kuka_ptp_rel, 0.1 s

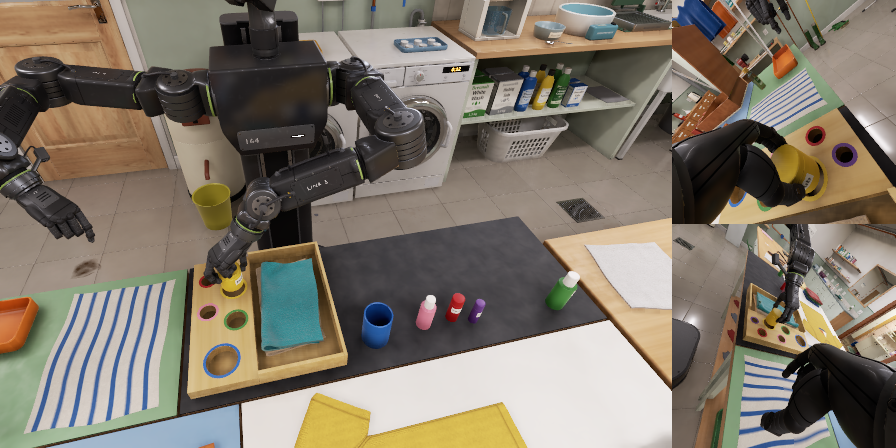R joints 76 111 -77 113 126 -67 -60, 332 -439 171, 0 0 -100, 57 82 0, 33, tips 13 8 104, 13 70 105, 6 37 62, -8 34 55, -18 33 50. L joints 94 8 -106 98 75 -40 26, 427 -152 85, 0 1 -100, -29 96 1, 42, tips 13 -13 105, 20 -68 105, 5 -67 105, -9 -36 47, -18 -35 43. Torso joints 670. Base. Camera 974 -54 715, -71 18 -69, 23 97 2

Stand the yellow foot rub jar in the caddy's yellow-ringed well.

R: PTP_REL {A1 0.00, A2 0.00, A3 -0.03, A4 -0.07, A5 0.04, A6 -0.01, A7 -0.08}
L: PTP_REL {A1 -0.07, A2 -0.05, A3 -0.02, A4 -0.11, A5 -0.02, A6 0.01, A7 -0.05}
L: GRIP(26.6)
